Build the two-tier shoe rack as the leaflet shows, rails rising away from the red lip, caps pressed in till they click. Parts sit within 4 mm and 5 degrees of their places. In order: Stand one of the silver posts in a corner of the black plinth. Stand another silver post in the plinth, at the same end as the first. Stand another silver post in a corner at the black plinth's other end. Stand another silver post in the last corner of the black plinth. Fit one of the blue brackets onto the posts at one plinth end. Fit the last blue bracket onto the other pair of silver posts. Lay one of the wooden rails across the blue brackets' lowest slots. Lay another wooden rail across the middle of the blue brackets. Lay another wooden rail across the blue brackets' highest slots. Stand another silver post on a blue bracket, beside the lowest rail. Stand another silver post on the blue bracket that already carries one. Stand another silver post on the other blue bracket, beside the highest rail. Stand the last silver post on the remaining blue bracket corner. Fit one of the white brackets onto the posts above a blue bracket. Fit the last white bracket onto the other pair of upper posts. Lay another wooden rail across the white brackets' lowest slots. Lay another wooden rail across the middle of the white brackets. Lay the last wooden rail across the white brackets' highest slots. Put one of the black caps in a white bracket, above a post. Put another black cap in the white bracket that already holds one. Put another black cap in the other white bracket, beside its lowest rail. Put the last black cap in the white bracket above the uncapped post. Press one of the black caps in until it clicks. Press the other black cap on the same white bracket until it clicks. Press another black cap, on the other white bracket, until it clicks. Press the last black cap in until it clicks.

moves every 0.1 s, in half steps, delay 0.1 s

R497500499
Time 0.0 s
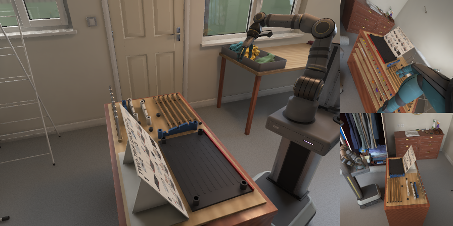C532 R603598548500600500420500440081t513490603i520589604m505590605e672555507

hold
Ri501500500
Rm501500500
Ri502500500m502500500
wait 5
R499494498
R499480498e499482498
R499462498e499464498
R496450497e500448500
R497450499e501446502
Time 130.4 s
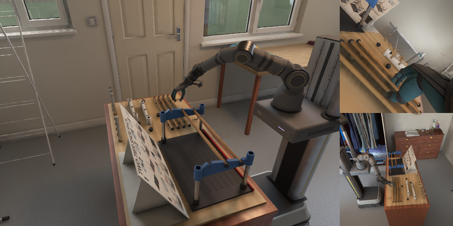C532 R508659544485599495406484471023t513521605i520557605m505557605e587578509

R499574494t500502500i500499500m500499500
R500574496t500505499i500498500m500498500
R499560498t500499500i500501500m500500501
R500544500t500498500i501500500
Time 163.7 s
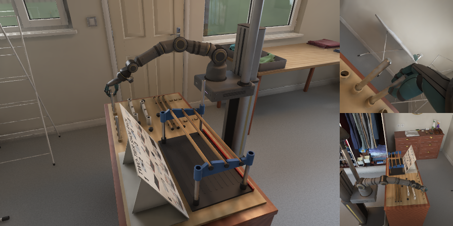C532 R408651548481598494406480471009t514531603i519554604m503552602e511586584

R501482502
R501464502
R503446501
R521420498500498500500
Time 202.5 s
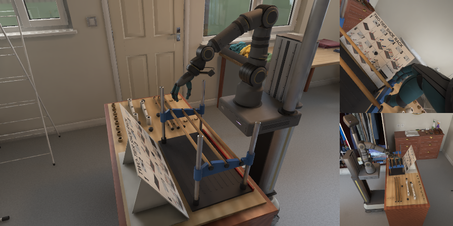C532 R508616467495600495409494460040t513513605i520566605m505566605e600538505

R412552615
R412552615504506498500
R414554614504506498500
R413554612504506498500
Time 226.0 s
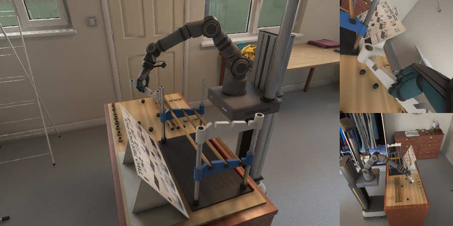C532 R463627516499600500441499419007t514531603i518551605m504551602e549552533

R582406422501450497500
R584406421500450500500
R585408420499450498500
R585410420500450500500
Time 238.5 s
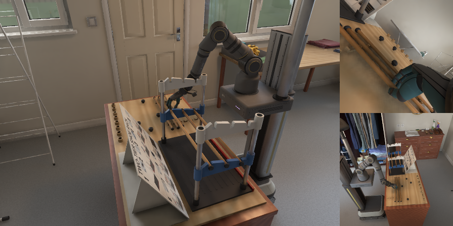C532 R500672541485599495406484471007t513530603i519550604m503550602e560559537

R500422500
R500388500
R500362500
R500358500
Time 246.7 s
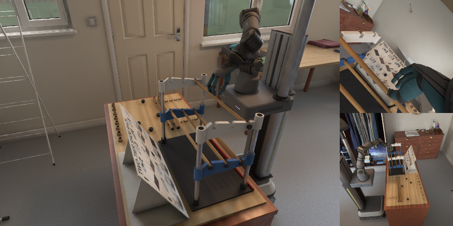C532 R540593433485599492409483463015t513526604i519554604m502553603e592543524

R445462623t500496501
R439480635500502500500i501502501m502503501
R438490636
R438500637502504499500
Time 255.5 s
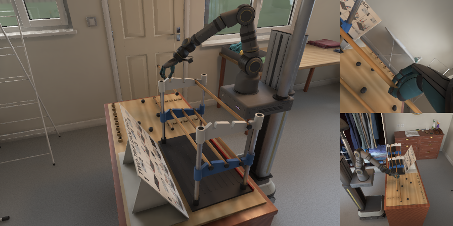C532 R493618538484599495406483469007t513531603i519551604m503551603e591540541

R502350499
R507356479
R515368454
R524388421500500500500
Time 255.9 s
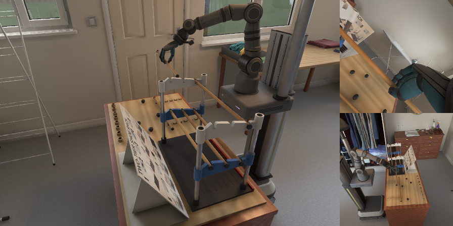C532 R493595537485599495406484470007t513531603i519551604m503551603e600539543

R532408397
R537430377
R539446367
R541460362
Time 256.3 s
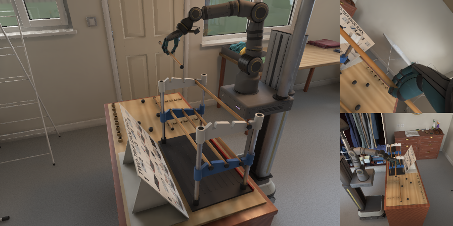C532 R498580521485599495406484469007t513531603i519551604m503551603e606538543

R542470359
R543480356498498501500
R543486356
R543492356
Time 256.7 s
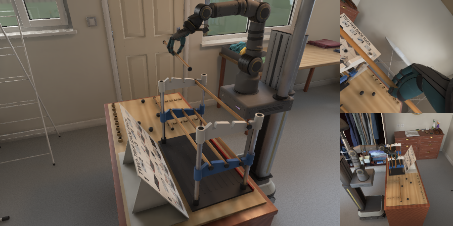C532 R505575498484599495406484469007t513531603i519551604m503550603e608538542

R543496356
R543500356
R543504356
R541508357
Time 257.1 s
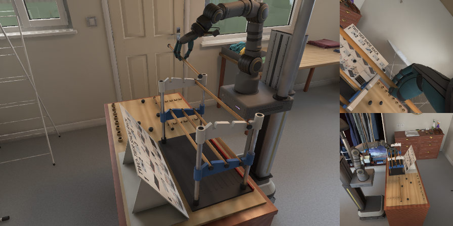C532 R512575476484599495407483469007t513531603i519551604m503551603e604538538

R543510356
R543514356498498501500
R544518358
R542524359
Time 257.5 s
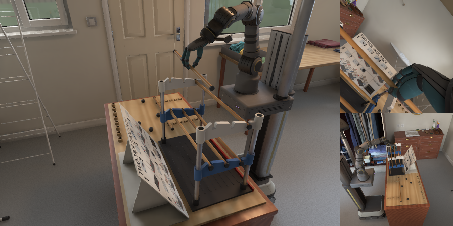C532 R518577453484599495407483468007t513531603i519551604m503550603e597540531

R540530364
R535532382
R529532405
R518528437
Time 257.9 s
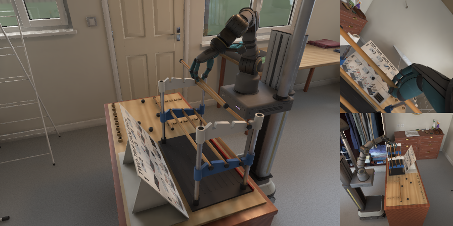C532 R525581432484599495407483468007t513531603i519551604m503550603e589546518

R511522463
R504514485
R500506496
R500502500
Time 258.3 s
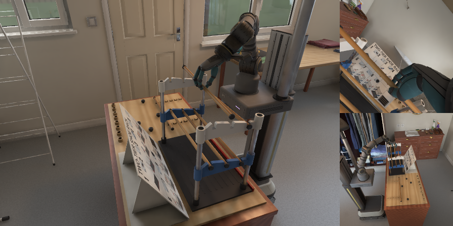C532 R527585425484599495407483468007t513531603i519551604m503550603e587549511

hold
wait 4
R498498505
hold
hold
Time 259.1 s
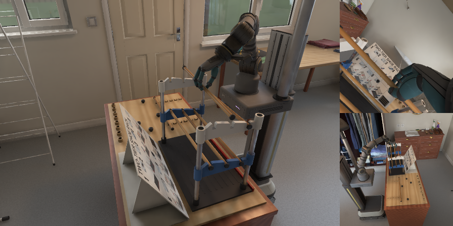C532 R527585425484599494407483468007t513531603i519551604m503550603e587550511

R497498504
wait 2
R499518507497496499500
R500540509493492499500
R501558511492490497500
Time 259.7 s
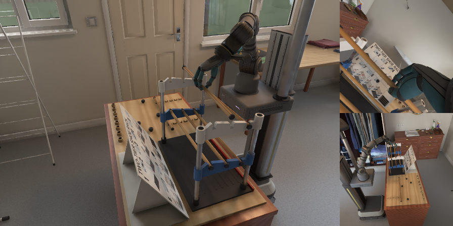C532 R527585425484599494407483468007t513531603i519551604m503550603e587549512

R500562509
R501552506496496497500
R499540503
R499524503
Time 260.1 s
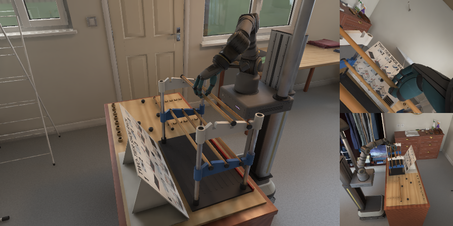C532 R527594426485598490408483464007t513531603i519551604m503550603e588547515

hold
hold
hold
R499498503t501508497i500496498m500496498
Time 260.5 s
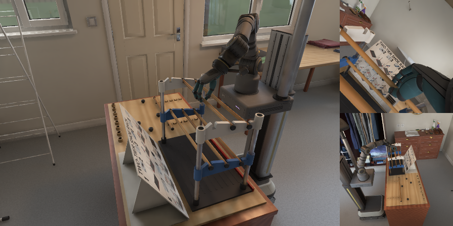C532 R527598426486598490408483464007t513531603i519551604m503550603e588547515

R498496501t500503499i500498499m500499499
R498492501t500499500i500501500m500501500
R498486501t500499500i500501500m500501500
R499470503t500498500i500502500m500502500
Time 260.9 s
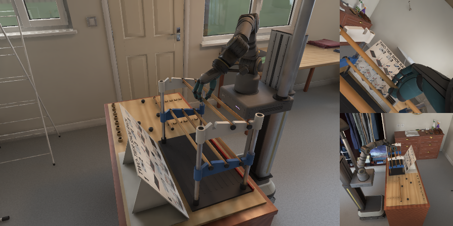C532 R527597426486598490408483464009t514530604i519552604m503552603e588547515

R498450510t500498500i500503500m500503500
R499436538t500498500
R497432575t500495500i500502501m500502501
R492444611t500495501i501502501m501502502
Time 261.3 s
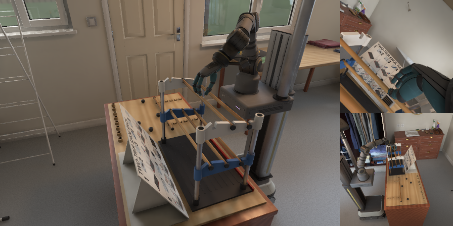C532 R527590429486598490408483464015t513527604i519555604m503554603e589547516

R486462634500502500500t499495501i501502501m502502502
R480482646m502502501
R473494649502504499500
R469504649t500499500i500501500
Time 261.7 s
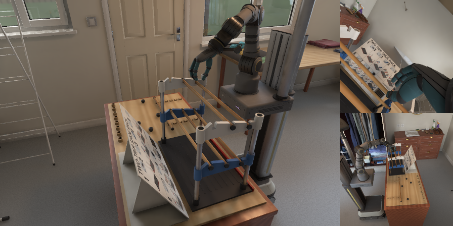C532 R525584449485598490408482465022t513522605i520557605m505557605e597540529

R464508649t500499500
R461514646502502499500
R455518645
R452522642502502499500
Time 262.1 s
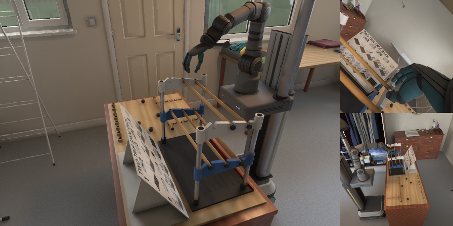C532 R520585472485598490408483466023t513521605i520558605m505557605e607538539

R447526640503502501500
R443530637503502501500
R440534637
R436538632502502499500
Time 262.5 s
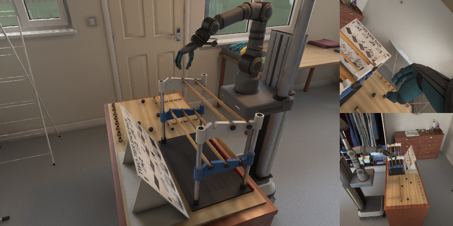C532 R512590494485598491407483466023t513521605i520558605m505557605e611538544

R432542629502504499500
R429548627
R427554623
R426564617503502501500
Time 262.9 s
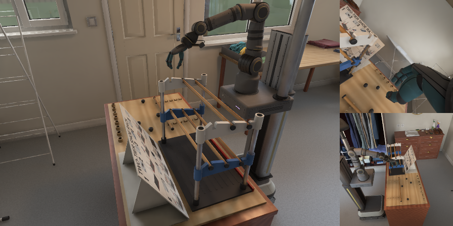C532 R501596514486599492407484468023t513521605i520558605m505557605e608538544

R424572609
R428586598503502501500
R432600585503502501500
R450618561503502501500
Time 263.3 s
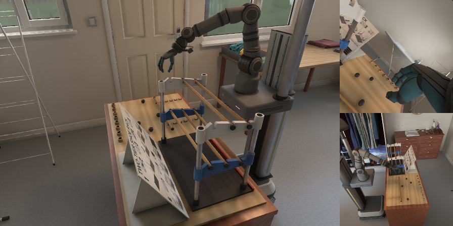C532 R490608531486599493406484469024t513521605i520558605m505557605e596539540

R468632538
R484642517503502501500
R495648507
R499650503
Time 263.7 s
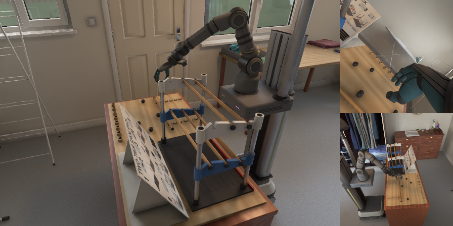C532 R485629537486599494406485469024t513521605i520558605m505557605e581544538

R501646502501502502500
R500628500501502502500
R498604501
R498572501501502502500
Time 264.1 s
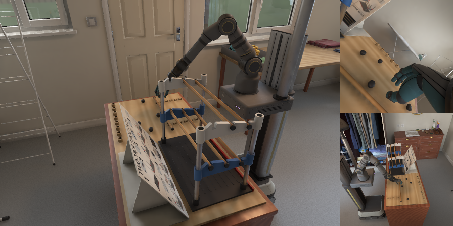C532 R485651537486599494406485470024t513521605i520558605m505557605e569551538

R498548501
hold
R500512500
hold
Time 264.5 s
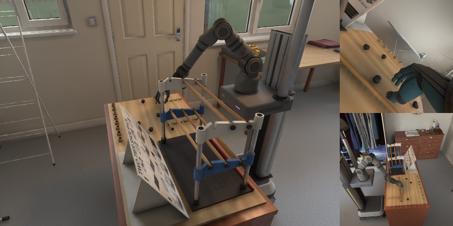C532 R485659537485599495406484471024t513521605i520558605m505557605e563556537

hold
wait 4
R501500497
hold
hold
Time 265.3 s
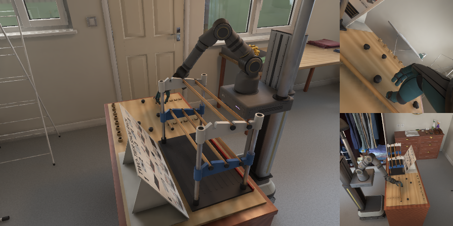C532 R485659537485599495406484471024t513521605i520558605m505557605e563556536

hold
hold
R498526496t500502500
R497552495t501506499i500498500m500498500
R497572495502500499500t500502500i501500500m501500500
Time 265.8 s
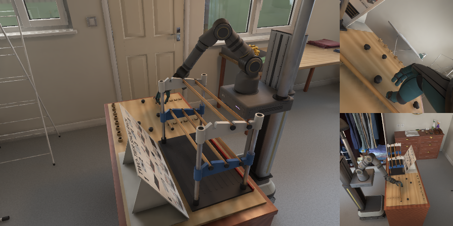C532 R485660537485599495406484471023t513521605i520558605m505557605e563557536

R498574496t500505499i500498500m500498500
R499560498t500499500m500499500
R500544500t500503500m500498500
R500526500t500498500m500499500
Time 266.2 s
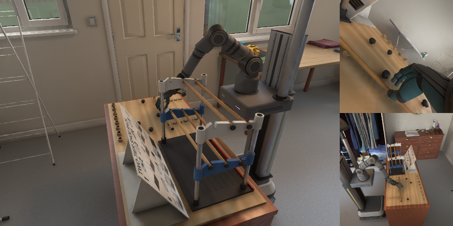C532 R485671536485599496406485470017t513526604i520556605m505556605e557564533

Rm500500501
Rt500497500m500501500
hold
hold
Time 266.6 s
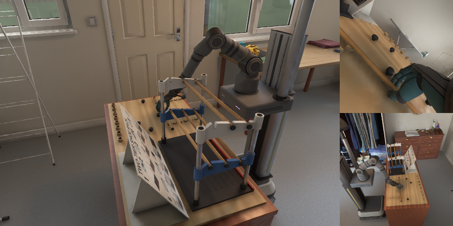C532 R485674536485599496406485471019t513524604i520555605m505555605e555566532

Rt500503501i499497500m499495499
Rt501509498i499494498m499494497
Rt501510497i499494498m499494497
Rt501511497i499494498m499494497
Rt501511497i499494498m499494497
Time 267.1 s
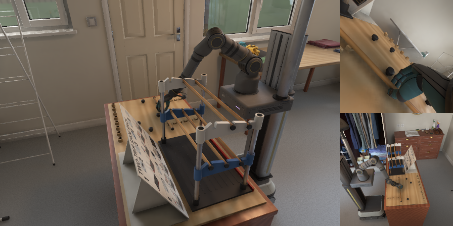C532 R485674536485599496406485471009t514529603i519551604m504551603e555566532

Rt500511496
Rt500511496i499494498
hold
Rm500494497
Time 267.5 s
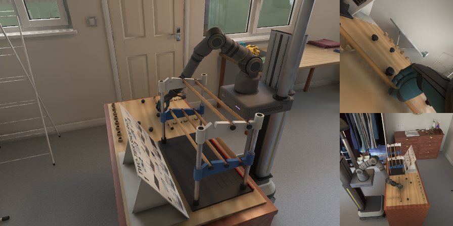C532 R485674536485599496406485470007t513530603i518550604m503550602e555566532

Rt501511496
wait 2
R500496500
R500492500
R500484500
R501476502
